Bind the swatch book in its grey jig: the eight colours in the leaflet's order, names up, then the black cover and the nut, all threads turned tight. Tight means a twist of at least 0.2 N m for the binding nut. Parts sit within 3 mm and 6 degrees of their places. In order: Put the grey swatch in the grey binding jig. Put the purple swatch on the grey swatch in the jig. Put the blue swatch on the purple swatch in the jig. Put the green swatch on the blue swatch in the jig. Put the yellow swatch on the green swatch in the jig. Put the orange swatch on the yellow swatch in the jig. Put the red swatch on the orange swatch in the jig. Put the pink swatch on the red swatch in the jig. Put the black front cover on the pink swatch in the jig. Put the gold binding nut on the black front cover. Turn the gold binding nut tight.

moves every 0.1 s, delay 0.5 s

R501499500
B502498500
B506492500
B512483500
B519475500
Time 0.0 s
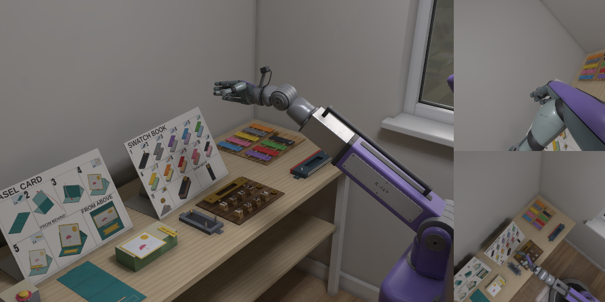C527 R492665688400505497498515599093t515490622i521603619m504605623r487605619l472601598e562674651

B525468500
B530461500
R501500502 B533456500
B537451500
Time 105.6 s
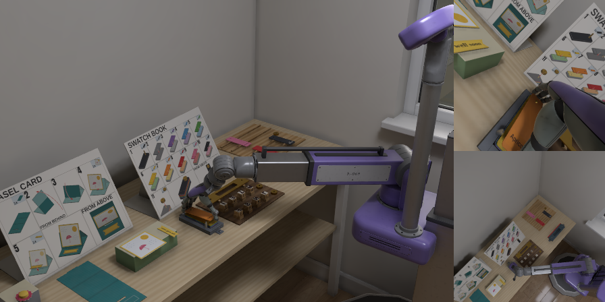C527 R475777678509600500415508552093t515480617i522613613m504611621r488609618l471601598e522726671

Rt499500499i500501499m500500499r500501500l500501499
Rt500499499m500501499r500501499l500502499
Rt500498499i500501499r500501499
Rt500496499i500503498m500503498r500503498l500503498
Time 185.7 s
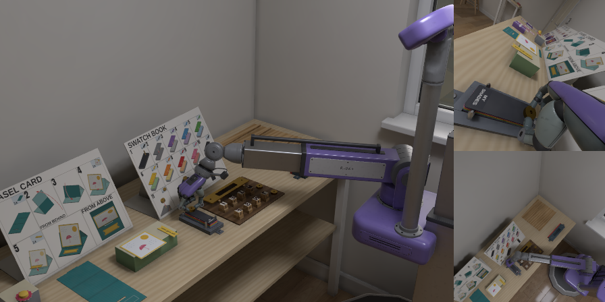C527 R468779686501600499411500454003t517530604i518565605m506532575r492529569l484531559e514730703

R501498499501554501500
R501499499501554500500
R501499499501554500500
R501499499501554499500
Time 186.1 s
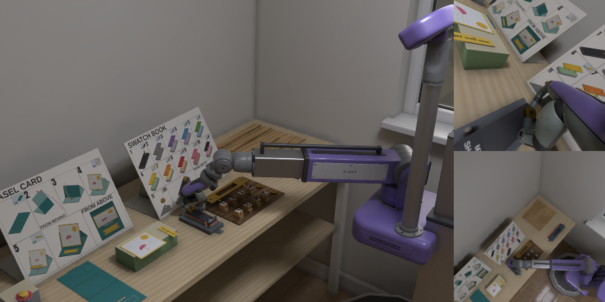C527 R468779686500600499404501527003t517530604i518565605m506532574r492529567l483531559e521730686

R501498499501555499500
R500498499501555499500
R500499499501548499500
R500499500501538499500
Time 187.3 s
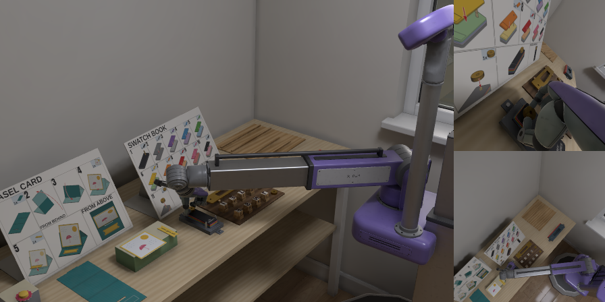C527 R468779685500600501548499588004t517530605i518565605m506532573r492529567l482530559e484730663

Rm500502509l500501509
Ri499501500m500503509r500500503l500501506
Rm500503507r500501503
Rm500501503r499501503l500501502
Rm500501503r499501503l500501502
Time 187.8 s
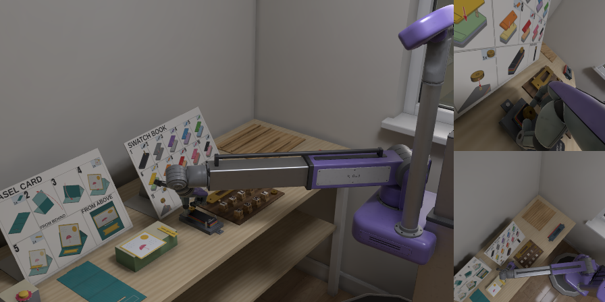C527 R468779685500600501548499588010t517526604i518569605m506532574r492529567l483530559e483730663

Rr499501503l500501502
Rr500501503l500501502
R501499500500498500500r500501503l500501502
R501498501500490500500
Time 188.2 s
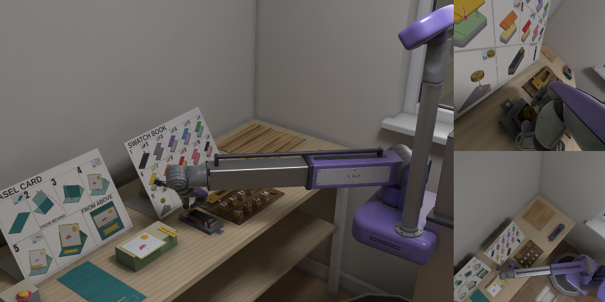C527 R468779685500600501548499588014t517524604i517571605m507535584r492529572l482531565e483730663

R501497501500479500500l500500503
R501497501500464500500
R501498501500453500500
R502498501500448501500
R502498501500447501500
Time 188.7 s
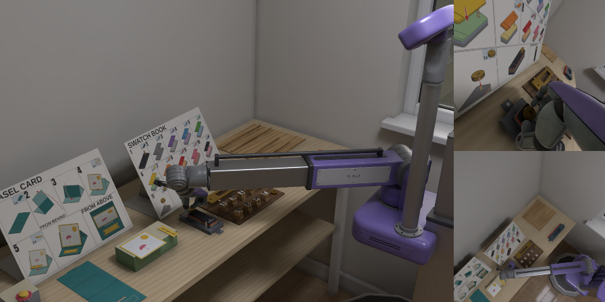C527 R468779685500600501545499589015t517524604i517571605m507536586r491531577l482533568e484730663

R502498501500446501500
R501498501500447501500
R501499502499446501500
R500499501499446501500
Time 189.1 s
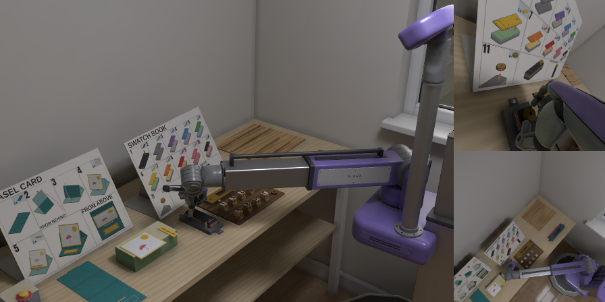C527 R468779685501600500494500600015t517524604i517571605m507536586r491531578l482532570e496729662

R500499502499446501500
R500498501499447501500
R500498502499447501500
R500499501498447501500
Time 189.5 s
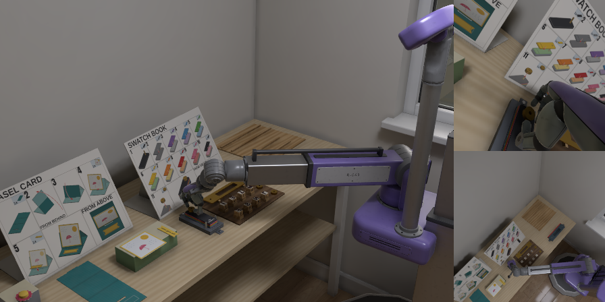C527 R468778686501600501428500569015t517524604i517571605m507536586r491531578l482532570e514729671

R499499501498446501500
R499499501498446500500
R499499500498446500500
R500500500498447500500
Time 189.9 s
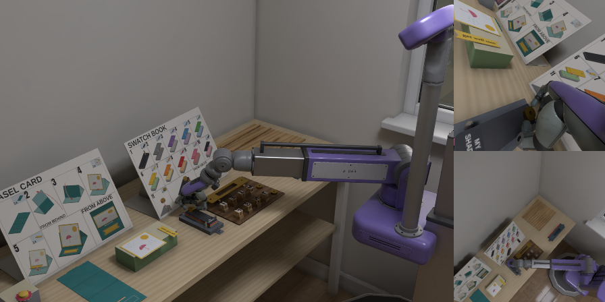C527 R468778686501600501400501501015t517524604i517571605m507536586r491531578l482532570e521729687

R500500500499457500500
R500500500499468499500
R501499500499482499500
hold
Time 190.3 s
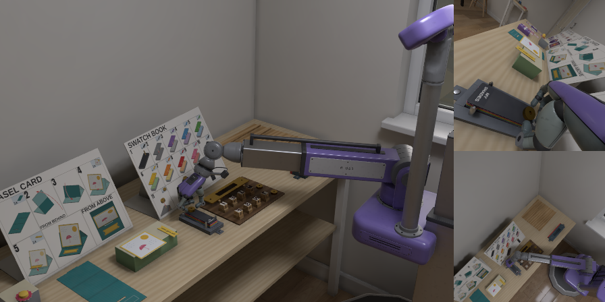C527 R468778686500600501426500433015t517524604i517571605m507536586r491531578l482532570e513729703

hold
R501499500
hold
Rt500504500i500497500
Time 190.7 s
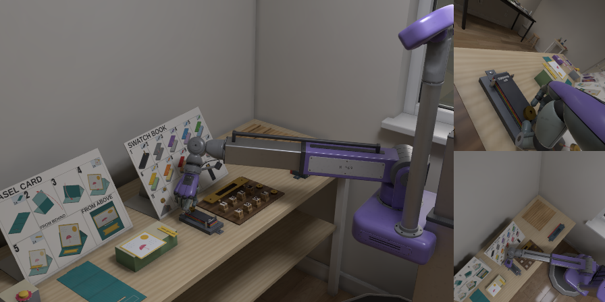C527 R467779686499600500472500404015t517524604i517571605m507536586r491531578l482532570e498730710

Rt500505500i500495500
hold
Ri501495500
Rt500502500i501495499
Ri500500499
Rt500499499i500498499
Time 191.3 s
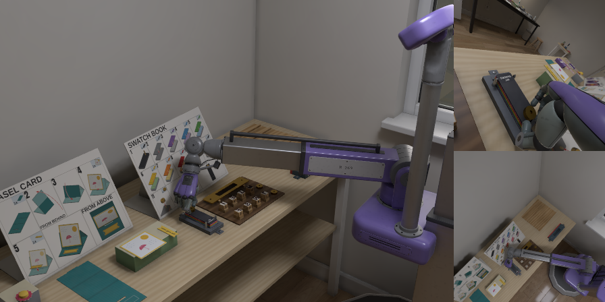C527 R467779686500600499475499403014t517525604i517571605m507536586r491531578l482532570e496730711

Rt501501498i501495498m500499498r500499497l501499499
R501499501500505500500t500502498m500498496r500499496l502499496
R501499501500515500500t500504499i501495498m500498496r500499496
R502499501500529500500m500498496r500499496l502499496
